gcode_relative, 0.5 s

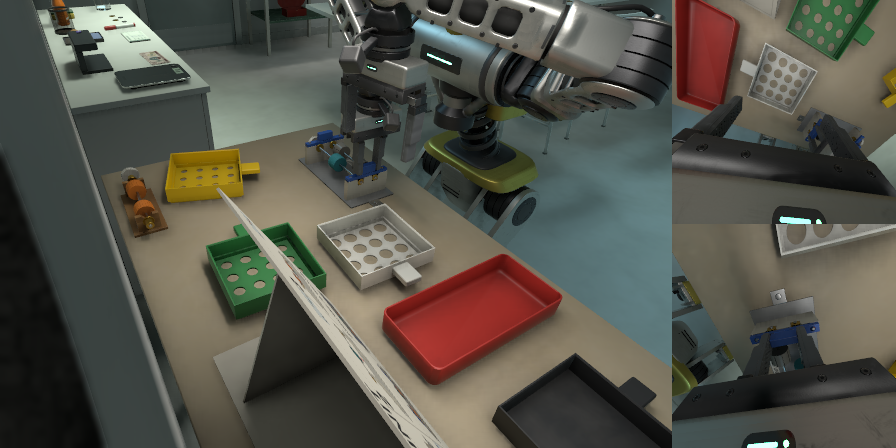R 300 35 71, 0 0 -100, 100 0 0, 35. L 409 195 229, 0 0 -100, 19 -98 0, 110. Base. Camera 783 666 520, -44 -67 -61, -85 53 3

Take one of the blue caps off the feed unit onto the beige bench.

T1 G91 G1 X20.3 Y-8.8 Z47.2 A0.0 B0.0 C0.0 S24.9
